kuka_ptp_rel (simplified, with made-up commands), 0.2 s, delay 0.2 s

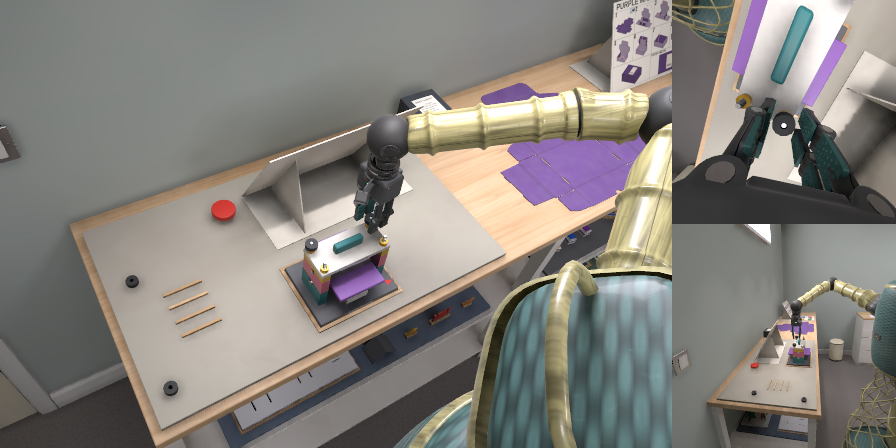R joints 132 66 40 121 -81 -73 -42, 603 -376 179, 0 0 -100, 100 -2 0, 33. Torso joints 725. Base. Camera 130 248 1097, 43 -46 -78, -65 -76 10

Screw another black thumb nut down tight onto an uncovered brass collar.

PTP_REL {A1 -0.34, A2 0.21, A3 0.64, A4 -0.07, A5 0.02, A6 -0.43, A7 -22.81}
SET_torso({t1 -1.2})
